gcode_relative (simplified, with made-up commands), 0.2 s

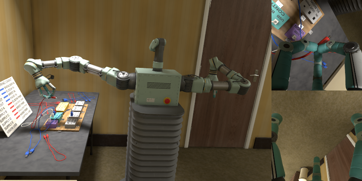R 235 -473 273, -1 0 -100, 100 0 -1, 142, tips 0 -82 147, 71 41 147, -71 41 147. L 96 692 234, -9 -51 -86, -14 -85 51, 2, tips 0 10 130, 8 -1 134, -8 -2 134. Base. Camera -1340 278 719, 96 -10 -27, -9 -99 7

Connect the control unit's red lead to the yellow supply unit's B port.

T1 G91 G1 X-0.1 Y0.0 Z0.0
T2 G91 G1 X-0.1 Y0.1 Z0.0 A0.0 B0.0 C0.0 S0.0
M100 (base) 36.6 0.0 0.1
